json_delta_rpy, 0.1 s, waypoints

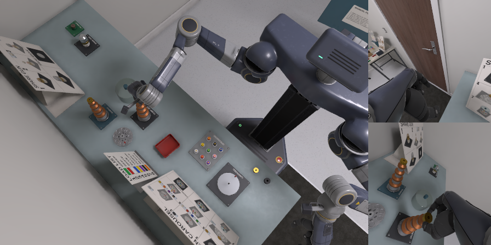R 470 -507 213, 1 0 -100, -12 -99 0, 10, tips 15 29 124, 15 63 124, 7 45 63, -10 43 56, -22 42 51. L 443 291 325, 29 -18 -94, -54 -84 0, 32, tips 16 -14 124, 15 -79 125, 6 -43 74, -10 -40 66, -21 -39 59. Base. Camera 671 -17 1300, -23 -24 -94, -71 70 0

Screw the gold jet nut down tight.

{"right": {"rotation": {"roll": -0.1, "pitch": 0.6, "yaw": -24.2}, "grip": 0.00, "thumb": {"thumb_x": 4.4, "thumb_y": 25.0, "thumb_z": -10.1}, "index": {"index_x": 3.7, "index_y": -22.0, "index_z": -8.9}, "middle": {"middle_x": 0.0, "middle_y": 0.1, "middle_z": 0.0}, "ring": {"ring_x": -0.1, "ring_y": 0.3, "ring_z": -0.2}, "little": {"little_x": 0.6, "little_y": -0.7, "little_z": 0.5}}, "left": {"position": {"x": -0.4, "y": -0.5, "z": 0.6}, "grip": 0.33, "thumb": {"thumb_x": 0.1, "thumb_y": -0.1, "thumb_z": 0.0}, "index": {"index_x": -0.1, "index_y": -0.1, "index_z": 0.0}, "middle": {"middle_x": 0.1, "middle_y": 0.2, "middle_z": -0.6}, "ring": {"ring_x": -0.1, "ring_y": 0.0, "ring_z": -0.2}, "little": {"little_x": 0.6, "little_y": -0.4, "little_z": 0.0}}, "base": {"forward": 0.2, "left": 0.1, "turn_left": 0.0}}
